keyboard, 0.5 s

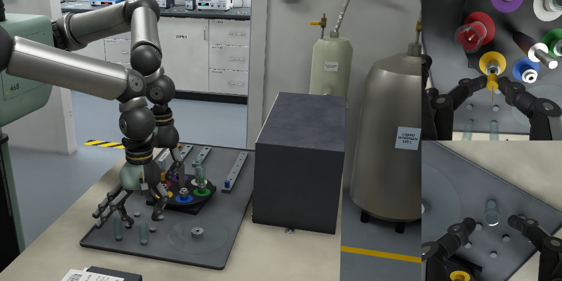R -157 590 956, 0 100 0, -95 0 -31, 40, tips 0 -29 145, 23 102 129, 0 28 147, -23 102 129. L -127 572 1142, 0 100 0, 96 0 -27, 10, tips 0 15 144, 23 -78 145, 0 -12 145, -23 -77 145. Base. Camera 670, 0 38 92, 100 0 0

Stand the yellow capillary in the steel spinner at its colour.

L> f16 x10
